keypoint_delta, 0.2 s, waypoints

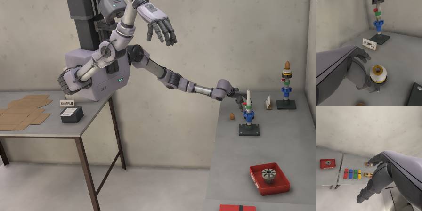R -38 371 1302, 0 100 0, 76 0 -65, 96, tips 15 -12 123, 26 105 124, 5 106 125, -16 106 122, -40 102 103. L 430 1100 2067, 31 91 -29, -68 0 -73, 80, tips 15 1 124, 25 -94 125, 5 -94 125, -11 -40 66, -27 -38 59. Base. Camera 1912, -6 44 90, 99 13 0

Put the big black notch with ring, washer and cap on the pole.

L504514495498500497504500504t500499500i500500500m500500500r500500500l500500500
